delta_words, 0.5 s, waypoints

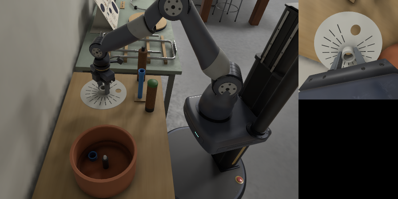R -152 705 762, 0 100 0, 74 0 -68, 37. Base. Camera 839, 6 70 71, 100 -8 0

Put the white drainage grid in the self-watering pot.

R right 10 up 40 near 70 ccw 39 close 36 B500500500
